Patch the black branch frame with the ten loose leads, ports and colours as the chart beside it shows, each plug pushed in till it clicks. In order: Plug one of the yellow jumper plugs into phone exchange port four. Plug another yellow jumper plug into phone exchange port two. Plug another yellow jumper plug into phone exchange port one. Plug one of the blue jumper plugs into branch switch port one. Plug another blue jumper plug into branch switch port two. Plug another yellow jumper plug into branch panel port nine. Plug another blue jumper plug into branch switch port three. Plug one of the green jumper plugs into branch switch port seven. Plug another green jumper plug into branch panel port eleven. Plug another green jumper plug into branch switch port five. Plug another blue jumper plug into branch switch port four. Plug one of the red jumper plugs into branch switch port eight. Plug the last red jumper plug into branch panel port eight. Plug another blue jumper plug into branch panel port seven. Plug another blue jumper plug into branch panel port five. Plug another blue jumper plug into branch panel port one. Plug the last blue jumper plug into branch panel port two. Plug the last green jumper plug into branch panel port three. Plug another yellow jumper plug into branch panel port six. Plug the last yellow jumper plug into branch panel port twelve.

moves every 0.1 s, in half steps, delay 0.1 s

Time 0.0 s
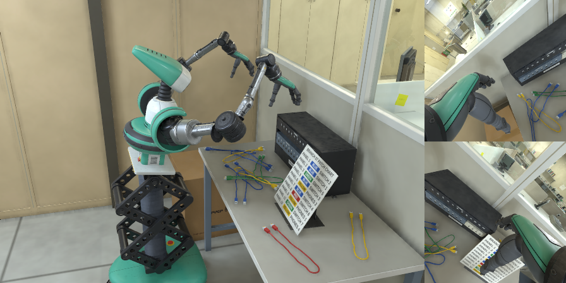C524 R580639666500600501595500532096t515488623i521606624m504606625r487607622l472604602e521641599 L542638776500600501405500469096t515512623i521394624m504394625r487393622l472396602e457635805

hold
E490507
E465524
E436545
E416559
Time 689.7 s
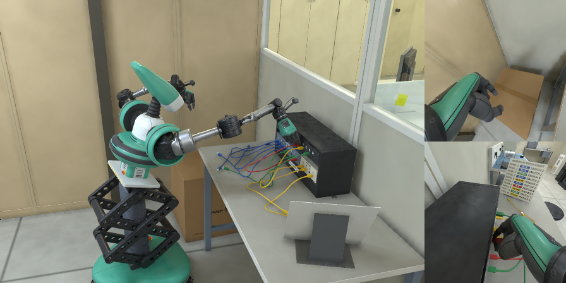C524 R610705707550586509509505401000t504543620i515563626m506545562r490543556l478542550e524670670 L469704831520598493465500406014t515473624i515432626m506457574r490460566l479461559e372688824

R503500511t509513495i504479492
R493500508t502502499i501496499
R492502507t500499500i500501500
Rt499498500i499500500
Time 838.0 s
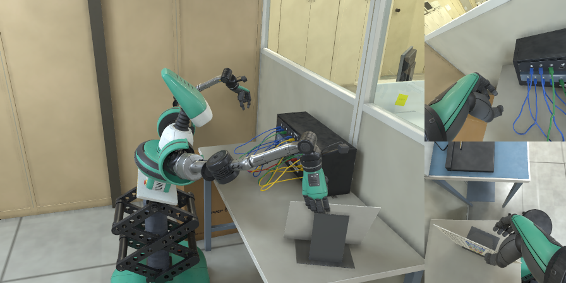C524 R598676531541575552491560421056t515511624i521582625m504582625r488583621l472585609e513665562 L548682771516598487434500425014t515474624i515433625m507457574r490460566l479461559e460677798

hold
R500500500
hold
R500500500t500502500i500498500m500498500r500498500l500498500
R503504505t500508500i500493500m500493500r500493500l500492500
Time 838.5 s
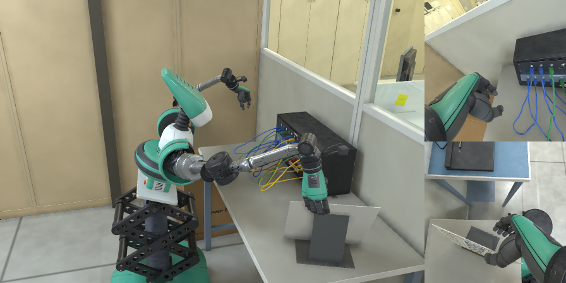C524 R598677531541575552490560421056t515512624i521582625m504582625r488583621l472585609e513666561 L548682771516598487434500425014t515474624i515433625m507457574r490460566l479461559e460677798

R511512508t500512500i500488500m500488500r500488500l500488500
R520524515t500502500i500499500m500499500r500494500l500495500
R527534520500498502500t501513498i500493499m500497499r500494500l500496500
R529542525t500501500i500497500m500496500l500497500
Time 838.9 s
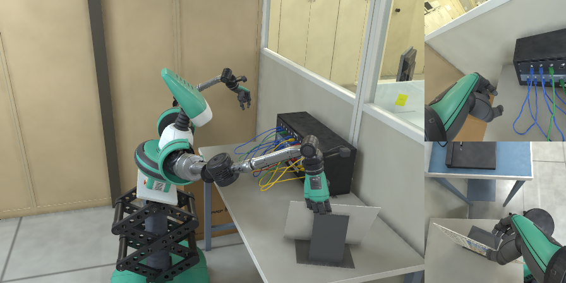C524 R601681534541575552490560421041t515519624i521575625m504575625r488574622l472575609e513667561 L548682771516598487434500425014t515474624i515433625m507457574r490460566l479461559e460677798

R528542529t500503500m500495500r500495500l500495500
R526540528t500501501i500497501m500496501r500495500l500495500e499512494
R520536525i500496500m500495500r500495500l500495500
R515528521t500504500i500495500m500495500r500495500l500495500
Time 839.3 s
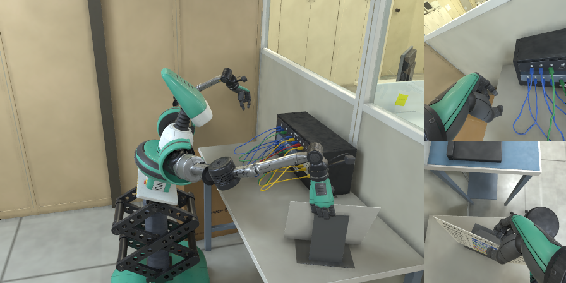C524 R607689539540575552490560421030t515524624i521570625m504570626r488568622l472570609e515670561 L548682771516598487434500425014t515474624i515433625m507457574r490460566l479461559e460677798

R510520514t500505500i500495500m500494500r500495500l500495500
R505508507t500505500i500496500m500495500r500495500l500495500
R502502502t500504500i500495500m500494500r500495500l500495500
Rt500504500i500495500m500494500r500495500l501495500
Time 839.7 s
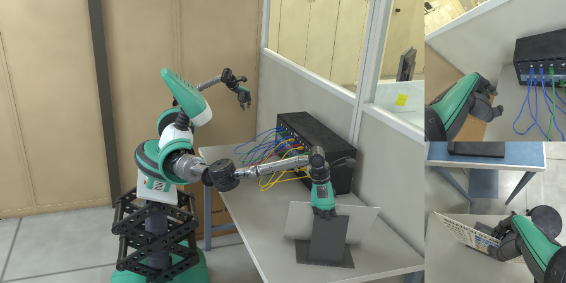C524 R609693542540575552490560421017t516530624i521563625m504562626r488561622l472563609e514672560 L548682771516598487434500425014t515474624i515433625m507457574r490460566l479461559e460677798

Rt499505500i500495500m500494500r500495500l501495500
Rt499505500i500495500m500494500r500495500l500495500
Rt500505500i500495500m500494500r500495500l500495500
Rt500505500i500495500m500494500r500495500l500495500
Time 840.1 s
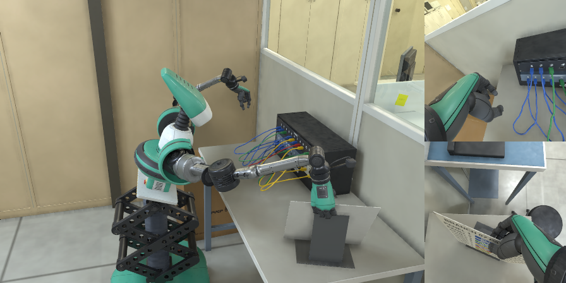C524 R609693542540575552490560421006t515535625i521558625m504555626r488555622l472557609e514672560 L548682771516598487434500425014t515474624i515433625m507457574r490460566l479461559e460677798

Rt500505500i500494500
Rm500498499r500499500
R499498504t502517493i499492496m500494496r500497499l500496500
Rt504531484i499486492m501490494r500495498
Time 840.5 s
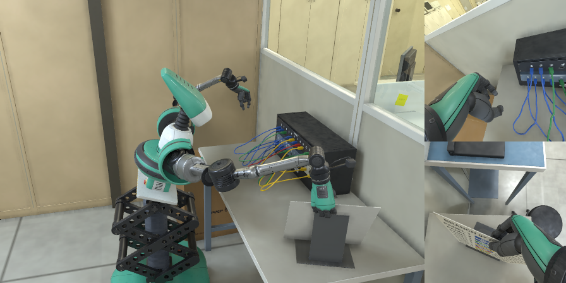C524 R609693542540575552490560421000t515538625i521552626m504553626r488553622l472553609e514672560 L548682771516598487434500425014t515474624i515433625m507457574r490460566l479461559e460677798

Rt505538478i498482490m501487493r501493497
Rr501493497l502497499
Rm502487493
R498494498
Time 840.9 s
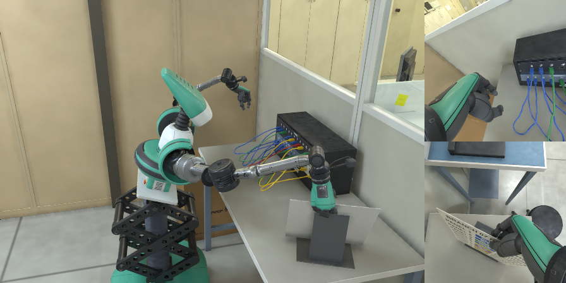C524 R609693542540575552491560421000t515540624i523551624m501552625r487551622l472550609e514672560 L548682771516598487434500425014t515474624i515433625m507457574r490460566l479461559e460677798

R498486500i497482491l500499499
R498472500
R498454502
R498444502
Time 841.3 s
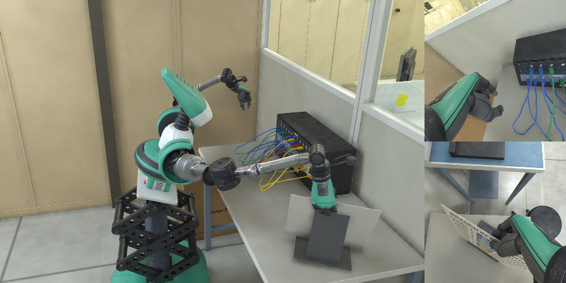C524 R609690542540575552490560421000t515541624i520553625m504552625r487550621l473549608e515671561 L548682771516598487434500425014t515474624i515433625m507457574r490460566l479461559e460677798

R498450502i499479490
R498466500
hold
R498494500
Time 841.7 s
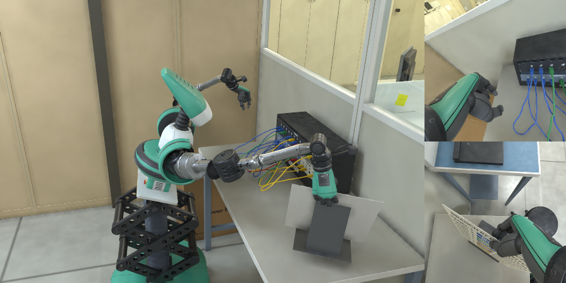C524 R609682542540575552491560421000t516541624i521552625m504551625r488549621l472549608e519666566 L548682771516598487434500425014t515474624i515433625m507457574r490460566l479461559e460677798

hold
hold
hold
hold
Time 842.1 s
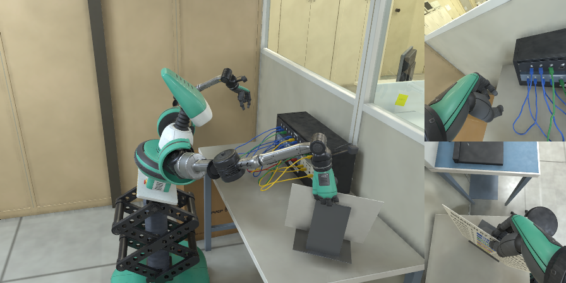C524 R609682542540575552490560420000t516541624i521552625m504551625r488549621l472549608e519666566 L548682771516598487434500425014t515474624i515433625m507457574r490460566l479461559e460677798

R498498502
hold
hold
hold
